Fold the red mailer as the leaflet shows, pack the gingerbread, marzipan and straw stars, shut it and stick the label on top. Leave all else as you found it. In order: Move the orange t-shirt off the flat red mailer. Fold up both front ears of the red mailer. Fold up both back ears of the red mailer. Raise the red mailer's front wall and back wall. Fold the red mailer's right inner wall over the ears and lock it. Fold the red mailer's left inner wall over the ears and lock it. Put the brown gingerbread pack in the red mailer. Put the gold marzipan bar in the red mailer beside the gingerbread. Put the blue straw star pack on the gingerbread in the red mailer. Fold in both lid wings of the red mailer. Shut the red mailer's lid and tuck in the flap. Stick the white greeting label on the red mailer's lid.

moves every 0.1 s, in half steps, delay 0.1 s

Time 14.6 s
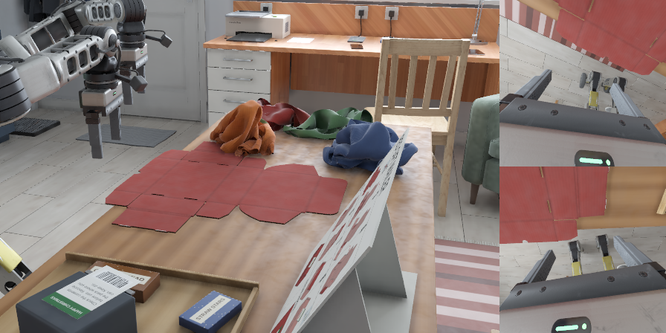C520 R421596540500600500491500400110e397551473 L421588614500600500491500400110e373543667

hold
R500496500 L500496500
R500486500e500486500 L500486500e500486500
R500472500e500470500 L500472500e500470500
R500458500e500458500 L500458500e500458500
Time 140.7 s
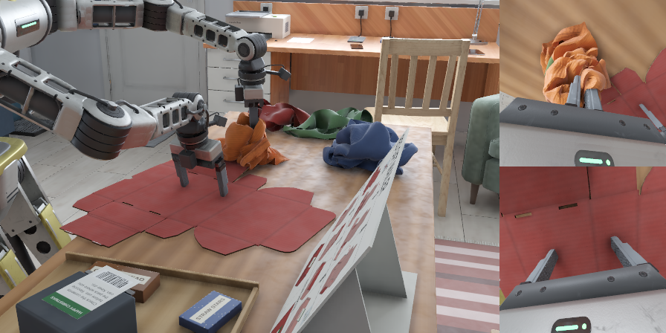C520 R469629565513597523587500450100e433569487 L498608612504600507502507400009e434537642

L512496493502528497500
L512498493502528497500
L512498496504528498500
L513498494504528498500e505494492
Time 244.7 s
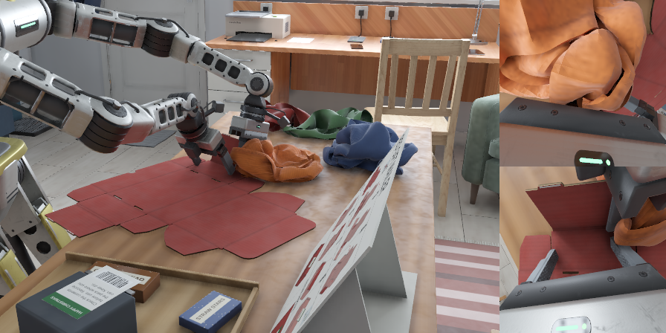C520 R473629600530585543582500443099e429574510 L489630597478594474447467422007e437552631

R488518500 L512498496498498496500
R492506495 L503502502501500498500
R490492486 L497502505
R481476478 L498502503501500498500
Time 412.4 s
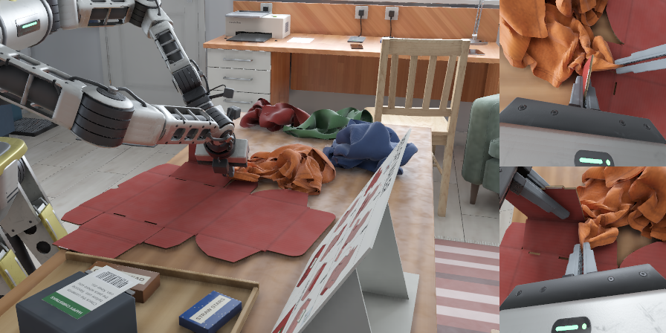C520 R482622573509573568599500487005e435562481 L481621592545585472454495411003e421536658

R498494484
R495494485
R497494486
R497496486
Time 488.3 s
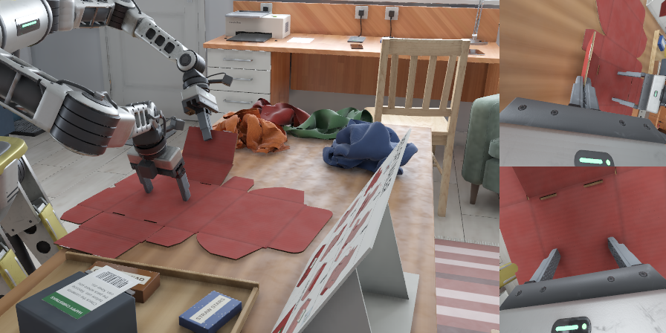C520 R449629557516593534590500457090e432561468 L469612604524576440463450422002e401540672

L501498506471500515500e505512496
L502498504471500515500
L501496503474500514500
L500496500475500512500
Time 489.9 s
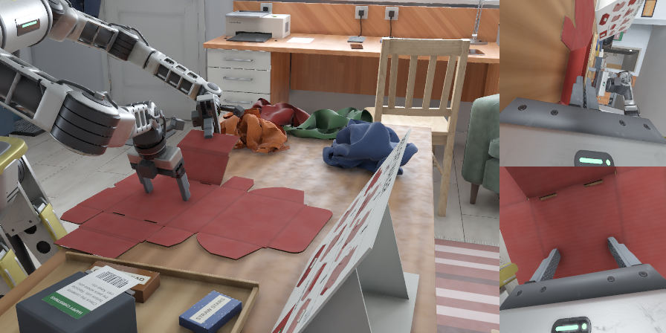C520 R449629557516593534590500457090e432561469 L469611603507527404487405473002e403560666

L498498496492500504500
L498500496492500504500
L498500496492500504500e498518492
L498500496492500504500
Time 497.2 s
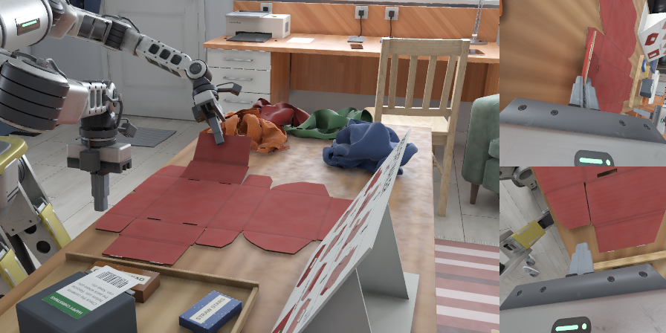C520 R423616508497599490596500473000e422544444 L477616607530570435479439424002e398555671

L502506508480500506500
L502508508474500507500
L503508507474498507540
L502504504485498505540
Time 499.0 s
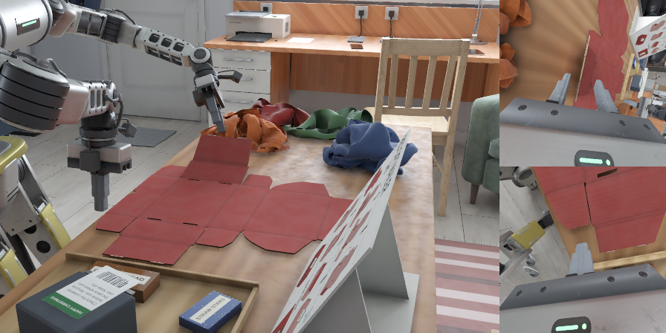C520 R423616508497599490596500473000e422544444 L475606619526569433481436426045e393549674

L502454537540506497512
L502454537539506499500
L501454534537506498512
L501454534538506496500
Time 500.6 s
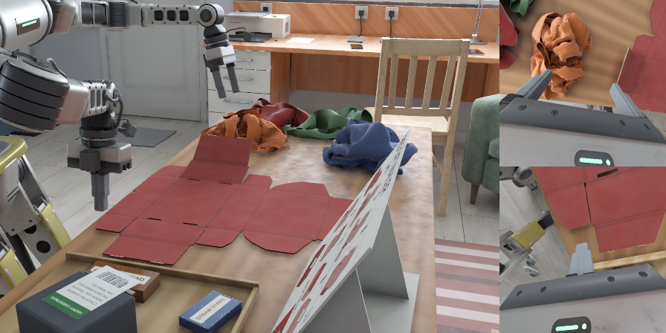C520 R423616508497599490596500473000e422544444 L482593647524596484473491404110e398542673

L529532555512500500500
L528540549512500500500
L522552536510500499500
L518562524507500500500e518514488
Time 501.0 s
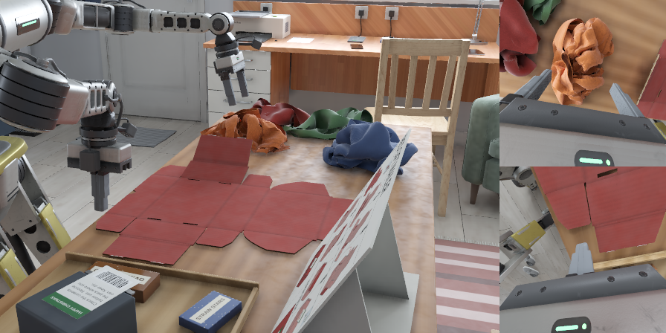C520 R423616508497599490596500473000e422544444 L488601658523597492472498404110e403545671

L513568513
L512568508
L508570505
L507566504
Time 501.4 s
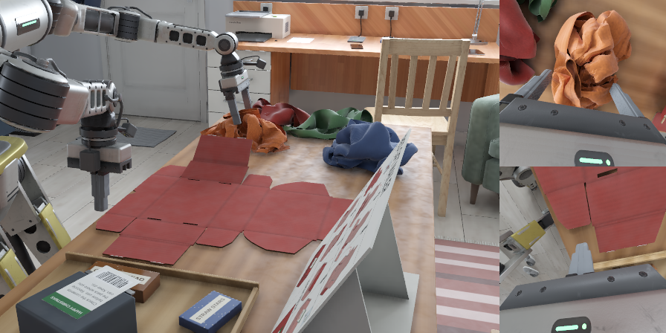C520 R423616508497599490596500473000e422544444 L491615661523597494472500404110e407549668

L505554503
L505542503
L503522502
L500508500
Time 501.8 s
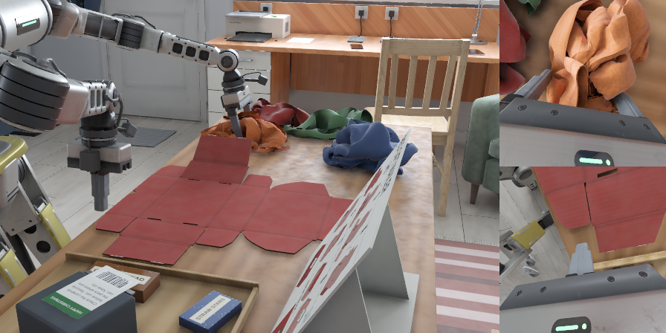C520 R423616508497599490596500473000e422544444 L492626661523597494472500404110e409554665

hold
L500502500500500500490
L500502500500500500490
L500502500500500500490
L500500500500500500490
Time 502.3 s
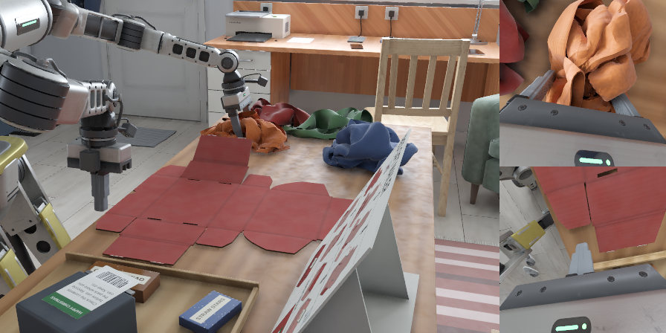C520 R423616508497599490596500473000e422544444 L492626661523597493472500404100e409554664

L500500500502500501490
L500500500503500499490
L500502500501500498490
L499502502500500500490
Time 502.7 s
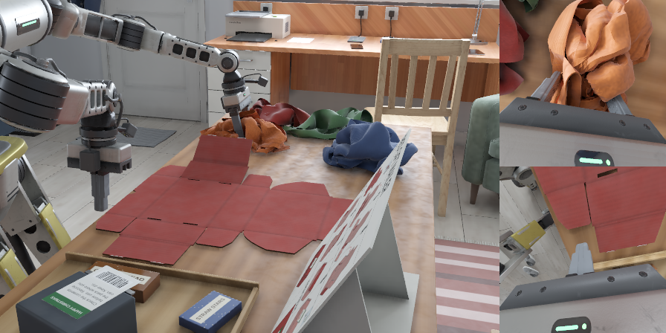C520 R423616508497599490596500473000e422544444 L492626661523597494472500404080e409554664

L502500501
hold
hold
hold
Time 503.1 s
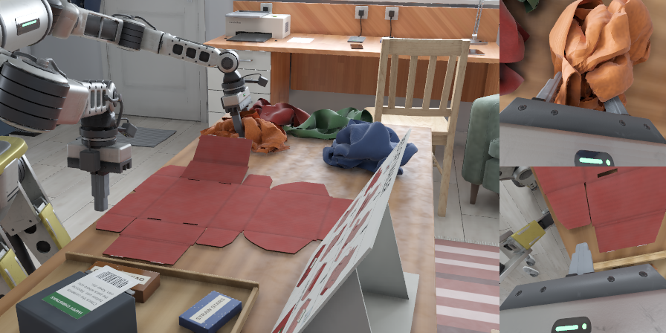C520 R423616508497599490596500473000e422544444 L492626661523597494472500404070e409554664

L500500500500500500490
L500502500500500500490
L500502500500500500490
L500500500500500500490
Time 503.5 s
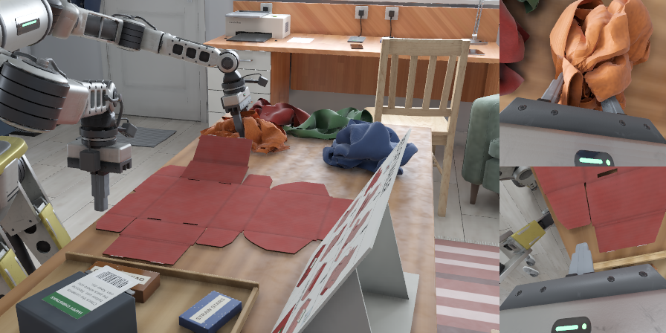C520 R423616508497599490596500473000e422544444 L492627661523597494472500404060e409554664

L500500500500500500490
L500500500500500500490
L500500500500500500490
L500500500500500500490
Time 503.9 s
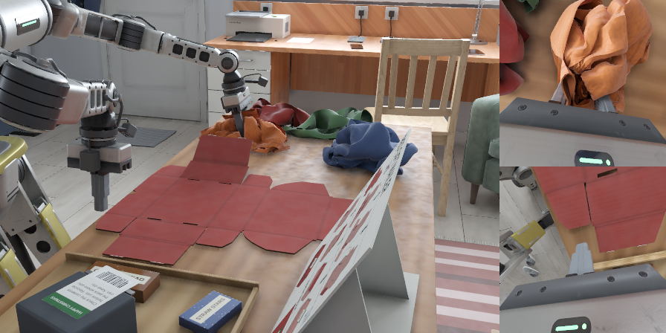C520 R423616508497599490596500473000e422544444 L492626661523597494472500404039e409554664

hold
hold
L500500500500500500490
L500500500500500500490
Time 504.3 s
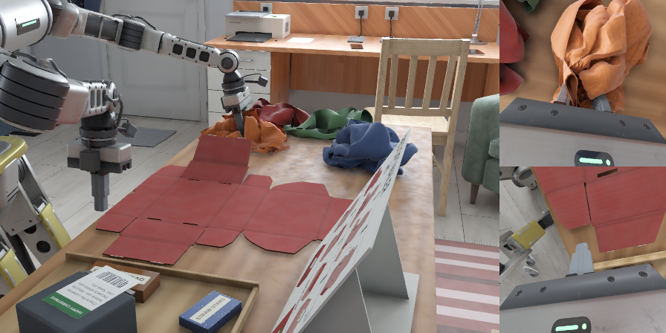C520 R423616508497599490596500473000e422544444 L492626661523597494472500404023e409554664

L500502500500500500490
L500502500500500500490
L500502500500500500491
L500500500500500500491
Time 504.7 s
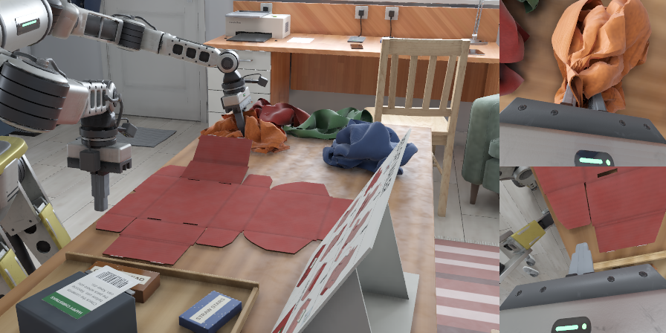C520 R423616508497599490596500473000e422544444 L492626661523597494472500404018e409554664

L500500500500498500491
L500500500500498500492
L500500500500500500492
L500500500500500500492
L499492494
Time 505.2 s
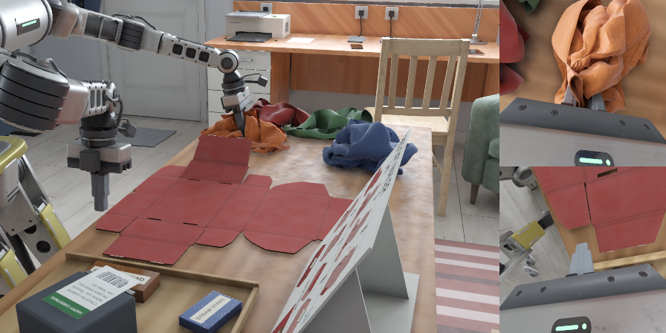C520 R423616508497599490596500473000e422544444 L492626661523597494472501404017e409554664

L498478484
L499472473
L501478462
L500490460
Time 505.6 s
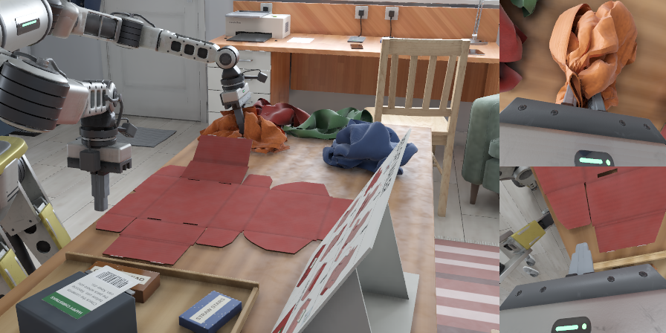C520 R423616508497599490596500473000e422544444 L491622657523597494472501404017e408553665

L499500461
L498504470500500500513e506496499
Re503494502
hold
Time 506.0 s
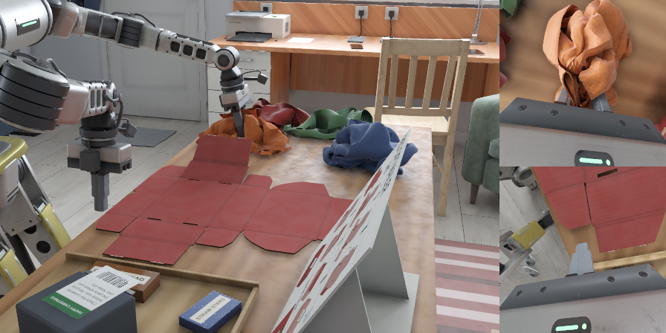C520 R423616508497599490596500473000e422544444 L491622650523597494472501404030e409552665

L500500500
L500500500498500499530
R500500500
L500500500
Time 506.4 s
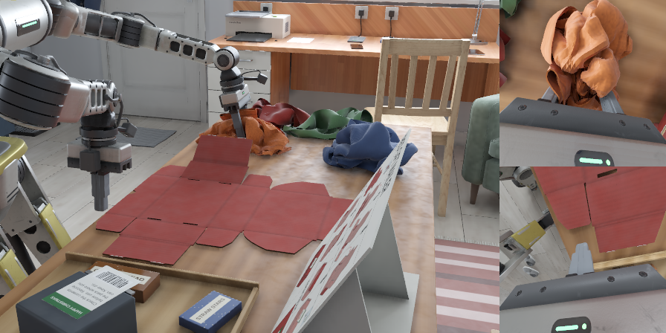C520 R423616508497599490596500473000e422543444 L491622650524597494472501404060e409552665

hold
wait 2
L497482501
L493450503
L491426503
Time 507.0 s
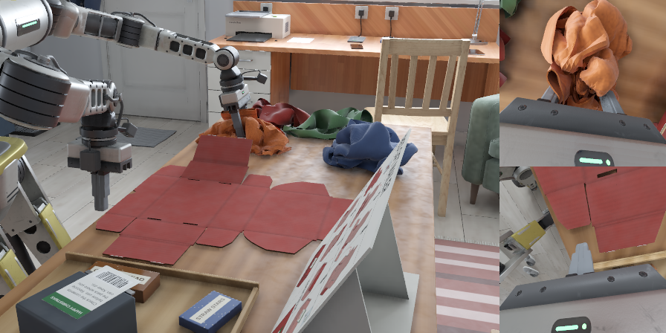C520 R424616508497599490596500473000e422543444 L491621650524597494472501404060e409552666

L487420501501502503500
L487428498502512504500
L483440493505524503500
L476456482507534504500
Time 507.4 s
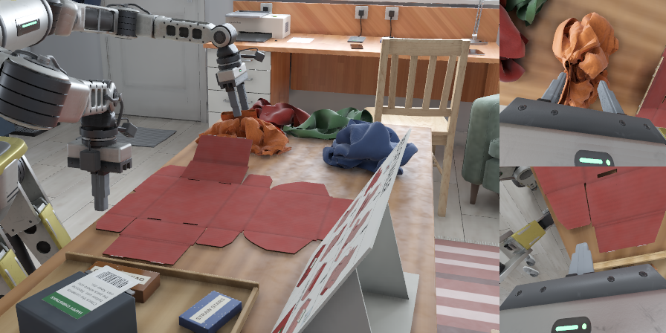C520 R424616508497599490596500473000e422543444 L489605650523597494469501405060e406546669

L471468471508538505500
L468482462508538505497
L465492458508538505500
L464498457508536505487
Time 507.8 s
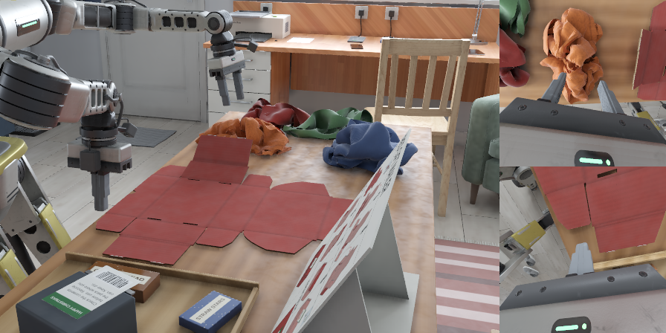C520 R424616508497599490596500473000e422543444 L483597645518598494445505417059e404544670

L466500456507536504500
L466502456507538504489e503492499
L465504455508538505500
L465502455508536505490
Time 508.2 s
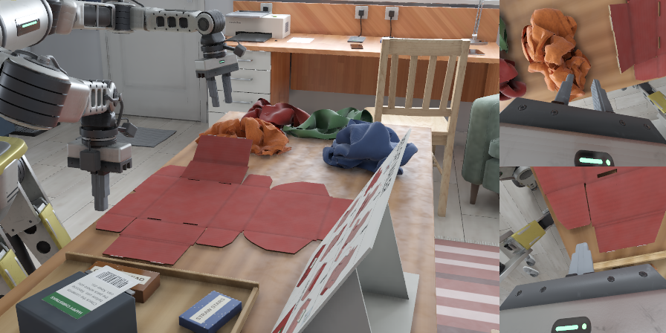C520 R424616508497599490596500473000e422543444 L475597635513599496424507435035e404543671

L465502455508536505500
L466500456507538504489
L466502456507538504500
L465506458508538505493
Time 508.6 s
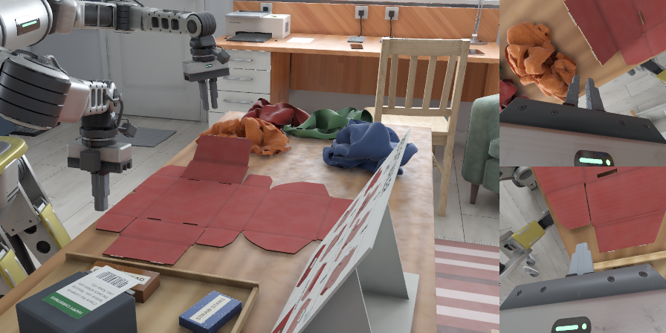C520 R424616508497599490596500473000e422543444 L468598626509600499409508459014e405543670

L464512460508538505500
L465520463508536505495
L467530466508536505500
L470538473507538504500
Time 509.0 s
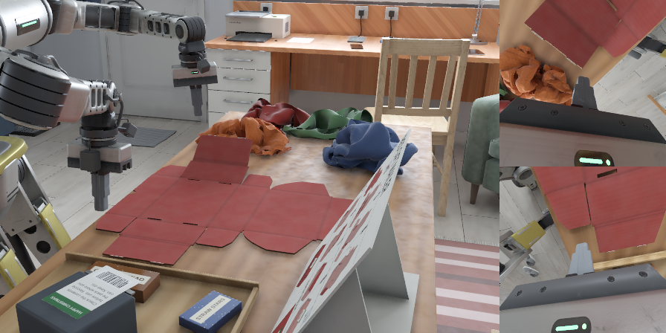C520 R424616508497599490596500473000e422543444 L460600617506600503401506486000e408545668

L472542477507538504500
L474546481508536505500
L476548482508536505500
L482536488505528503500
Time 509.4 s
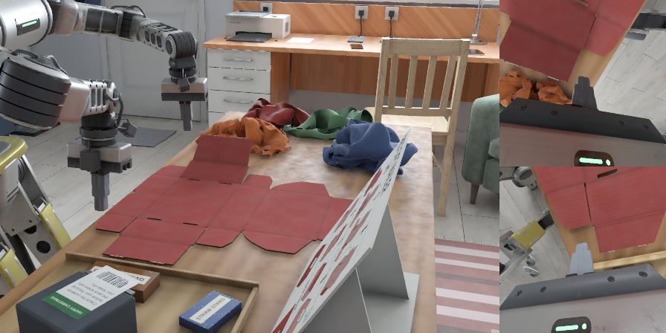C520 R423616508497599490596500473000e422543444 L454609612504600508401502514000e410548666

L492516495502514501500
hold
hold
L500500500
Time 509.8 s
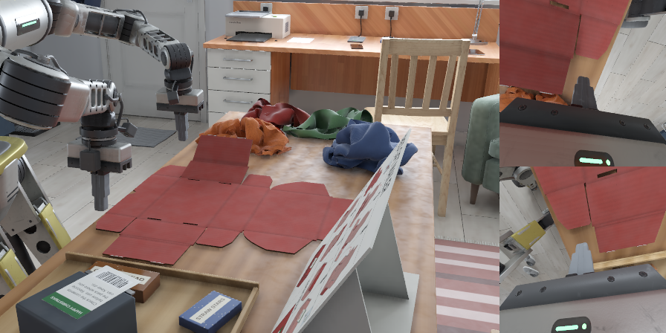C520 R424616508497599490596500473000e422543444 L452614610503599510404500528000e411550665

R499514504 L499518497
R500540512500502500500 L498548492
R501556510 L498566492e509520487
R499554502 L501564498
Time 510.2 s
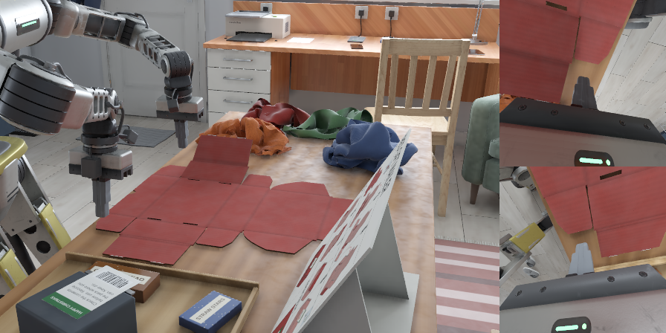C520 R423622510497599490596500472000e423546445 L451620609503599510404500527000e411552664

R498546496 L502550504
R499536494 L501540506
R499522494 L501526506
R499510497 L501512503
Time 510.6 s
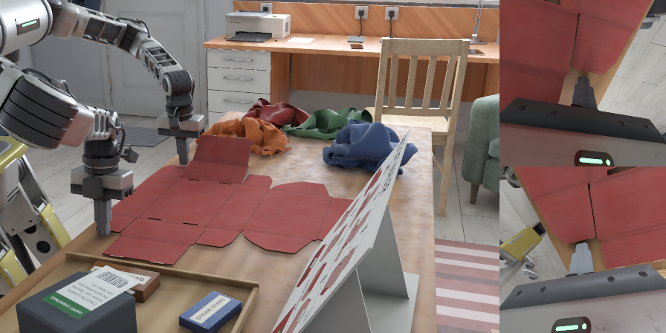C520 R423631509497599490596500472000e423551447 L452631610503599510404500527000e412556662

hold
hold
R501504503 L501504498
R503504509 L502504494502502501500
R507504519 L498502484
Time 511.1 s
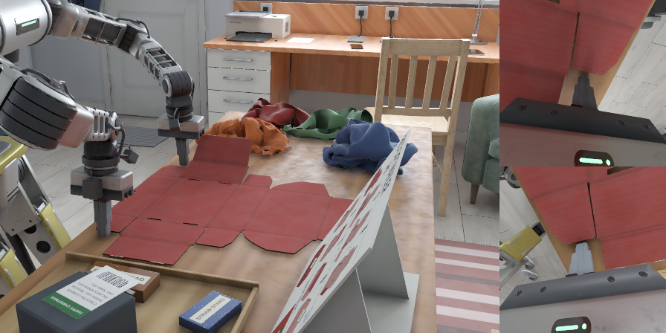C520 R423630509497599490596500472000e422551447 L452631610503599510404500527000e412556662

R509502527500500500500 L495502475501500498500
R506496523492500502500 L494494480508500496500
R502488511482500505500 L496488488516500494500
R504480512477500506500 L497480486523502494500
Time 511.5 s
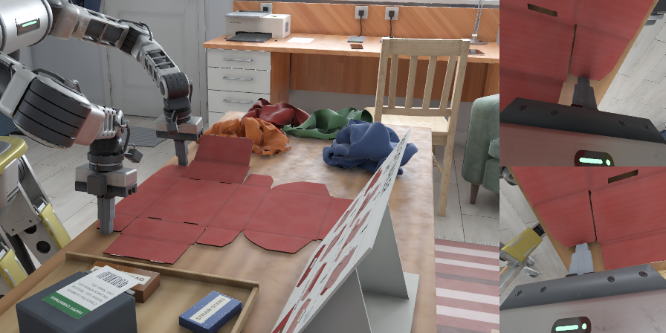C520 R424630512495599484596500472000e426552451 L452630608505599516404501527000e414557660

R506476513474500507500 L495478485526502493500
R506474516471500507500 L495476482529500493500
R508474517470500509500 L496476481530500491500
R507474519470500509500e532490576 L495478478532502492500
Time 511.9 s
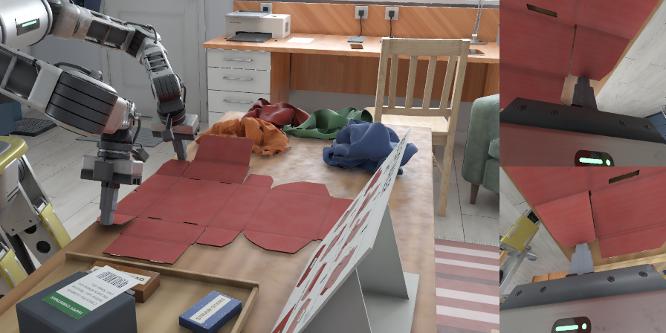C520 R424625513489592461596500472000e433552464 L451625607511592539404500527000e420558653

R507478519474500507500e528484571 L496482481526502493500e540498450
R502494501498500499500e508484510 L499496497501502498500e509484497
R497512483524500492500 L505514515474500507500
R495526478538500489500 L506526520462500511500
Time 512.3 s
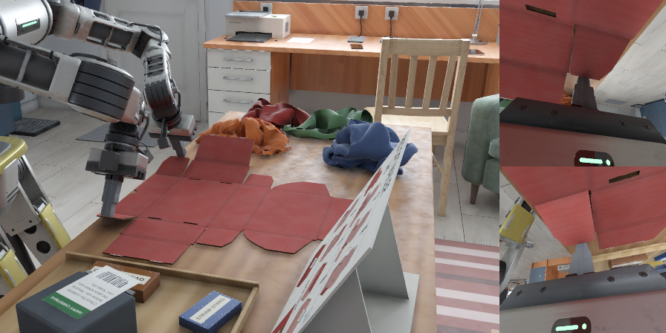C520 R424623513486587452596500472000e438550474 L451623607515586548404500528000e427558646

R495532485538500489500 L503532517462500511500
R499530494537500488500 L501530506462500511500
R501524503537500488500 L501522496465500510500
R502514511537500491500 L498512489465500510500
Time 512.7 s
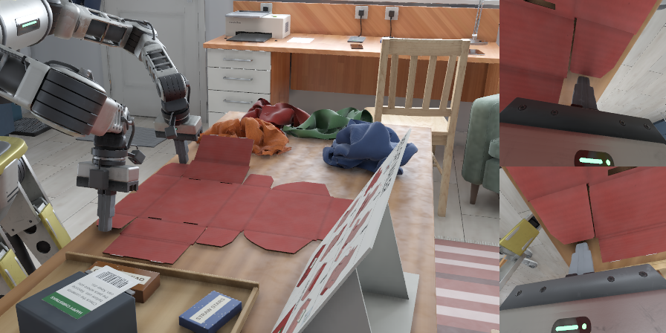C520 R424629510494597477596499472000e430550457 L452629609507597523404500528000e417556657

R503506517535500490500 L495506485466500509500
R505496515530500491500 L497502491478500505500
R505486515523500494500
R507478519520500494500
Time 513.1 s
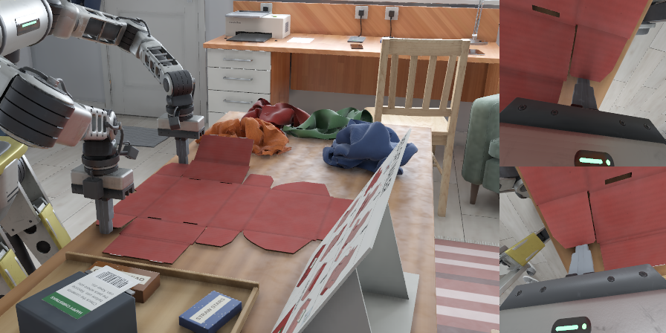C520 R424630512500600500596500472000e422550446 L452630608502600504404501528000e412555663

R507474522519500493500
R510472525516500494500
R512474529512500496500
R514478540e523492520
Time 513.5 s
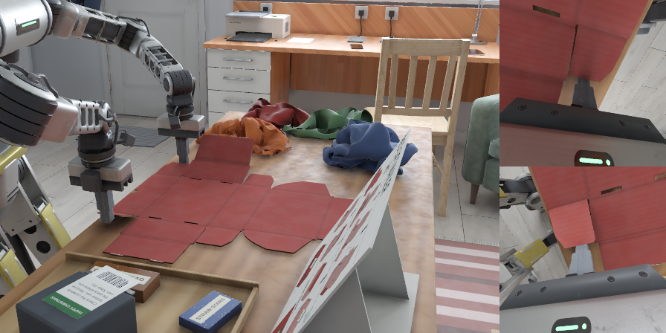C520 R425624515503599510596500471000e418548441 L452630608502600505404501527000e411555663

R514482548500500500500e542494542
R516484556491500503500
R518484560482500505500 L498500496499500502500
R519498565482500505500
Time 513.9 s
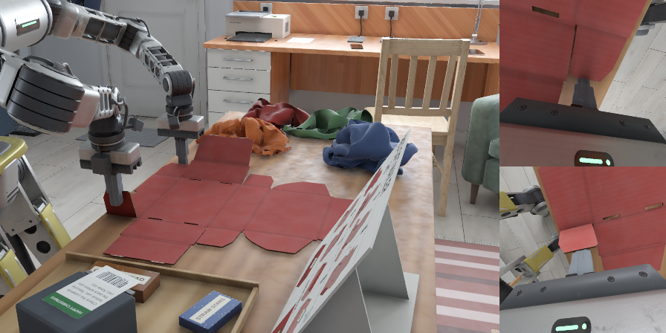C520 R428619525503600508596500472000e425546448 L452630607502600504404501528000e412555663

R517510561487500506500
R515522553493500503500
R512528544 L501500498
R510532533
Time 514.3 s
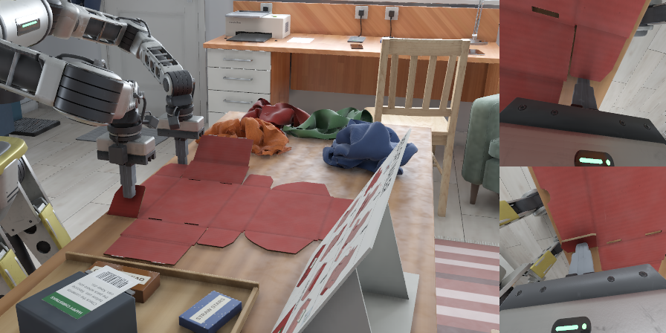C520 R431622537500600500596500472000e435549466 L451630607501600503404500528000e412555662

R506532523
R504526512
R503520507
L498494496493500503500
